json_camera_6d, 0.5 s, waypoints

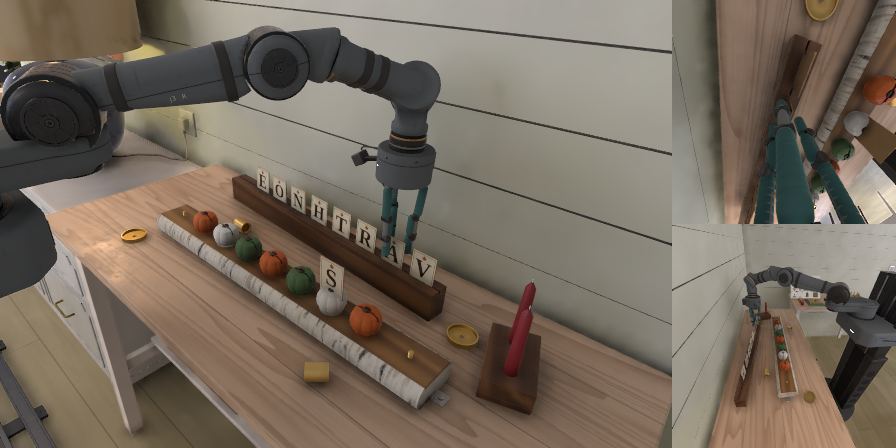R 114 39 885, -4 87 49, 22 49 -85, 34. Base. Camera 570, 3 -87 -49
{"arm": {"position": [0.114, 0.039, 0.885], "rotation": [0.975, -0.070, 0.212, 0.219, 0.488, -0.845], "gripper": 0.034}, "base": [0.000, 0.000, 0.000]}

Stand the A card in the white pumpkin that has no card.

{"arm": {"position": [0.114, 0.046, 0.889], "rotation": [0.975, -0.073, 0.210, 0.219, 0.488, -0.845], "gripper": 0.008}, "base": [0.000, 0.000, 0.000]}
